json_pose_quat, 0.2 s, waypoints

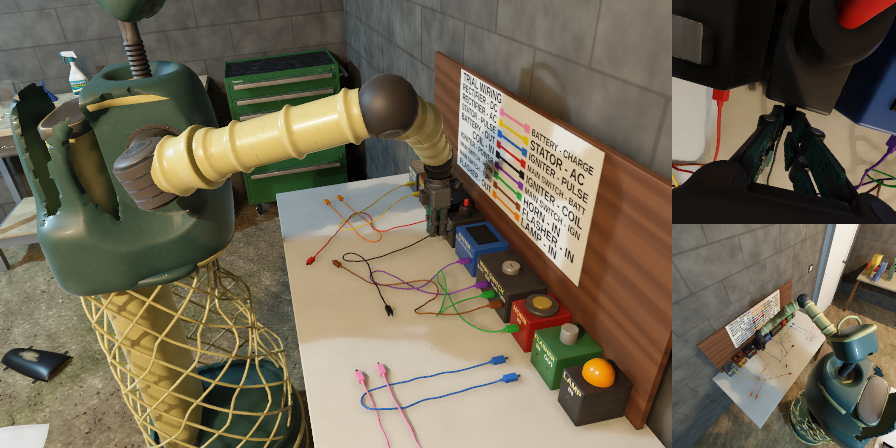R 762 -39 63, 0 0 -100, 2 -100 0, 13. Base. Camera 355 -1246 850, 8 86 -51, 99 -14 -9
{"arm": {"position": [0.762, -0.039, 0.063], "rotation": [0.001, -1.000, -0.012, 0.000], "gripper": 0.013}, "base": [0.000, 0.000, 0.000]}

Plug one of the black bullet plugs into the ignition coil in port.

{"arm": {"position": [0.769, -0.038, 0.064], "rotation": [0.001, -1.000, -0.012, -0.002], "gripper": 0.000}}
